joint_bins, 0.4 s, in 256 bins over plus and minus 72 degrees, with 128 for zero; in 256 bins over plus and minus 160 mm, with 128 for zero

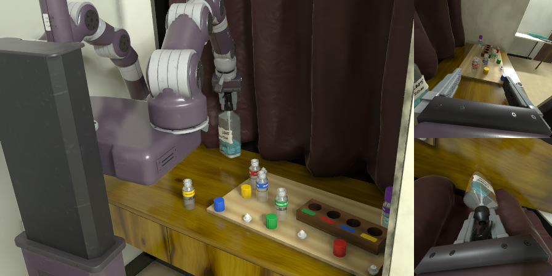R joints -14 60 12 63 3 28 -8, 622 -38 191, 27 10 -96, -34 94 0, 30. L joints 2 61 52 48 -105 -80 -161, 425 -10 166, -15 -96 -25, -99 15 0, 94. Torso joints 820. Base. Camera -734 -704 770, 79 44 -42, 46 -88 -6

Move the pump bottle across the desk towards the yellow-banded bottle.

137 98 147 160 154 109 82 65 128 128 128 128 128 128 128 255 128 128 128 128
